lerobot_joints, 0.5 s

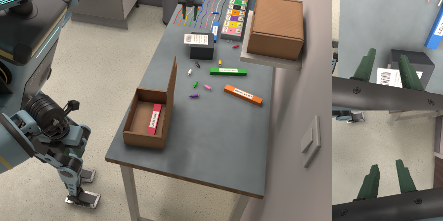R joints 128 81 -91 138 100 -89 -35, 345 -314 982, 6 12 -99, 100 3 6, 30. L joints 116 57 -88 54 -91 91 -94, 573 562 933, 0 0 -100, 100 -2 0, 41. Torso joints 404. Base. Camera 715 -769 1760, -12 65 -75, 98 19 0
{"right_j1.pos": 128.4, "right_j2.pos": 81.1, "right_j3.pos": -90.7, "right_j4.pos": 137.6, "right_j5.pos": 100.0, "right_j6.pos": -88.6, "right_j7.pos": -34.7, "right_grip.pos": 27, "left_j1.pos": 116.3, "left_j2.pos": 57.0, "left_j3.pos": -88.1, "left_j4.pos": 53.6, "left_j5.pos": -91.0, "left_j6.pos": 91.0, "left_j7.pos": -94.5, "left_grip.pos": 37, "t1.pos": 404.0, "forward.pos": 0.0, "left.pos": 0.0, "turn_left.pos": 0.0}

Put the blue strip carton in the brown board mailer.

{"right_j1.pos": 128.5, "right_j2.pos": 81.3, "right_j3.pos": -90.7, "right_j4.pos": 137.8, "right_j5.pos": 99.9, "right_j6.pos": -89.0, "right_j7.pos": -34.7, "right_grip.pos": 27, "left_j1.pos": 116.5, "left_j2.pos": 57.5, "left_j3.pos": -88.1, "left_j4.pos": 54.6, "left_j5.pos": -91.0, "left_j6.pos": 91.2, "left_j7.pos": -93.9, "left_grip.pos": 37, "t1.pos": 404.0, "forward.pos": 105.3, "left.pos": 63.8, "turn_left.pos": -0.1}
